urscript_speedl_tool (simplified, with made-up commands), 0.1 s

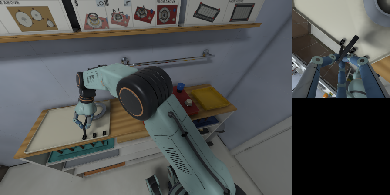R -323 487 270, -23 88 -42, 93 32 17, 3, tips 0 -14 146, 7 5 144, -4 5 145. Base. Head -23 45. Camera 584, 0 71 71, 100 0 0

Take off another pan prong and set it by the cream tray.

speedl(in_tool([0.007, -0.016, 0.019, -0.01, 0.04, -0.01]), a=5)
rq_move(255)
set_thumb([0.000, 0.000, 0.000])
set_index([0.000, 0.000, 0.000])
set_middle([0.000, 0.000, 0.000])
set_base([0.000, 0.000, 0.00])
set_head([0.00, 0.00])
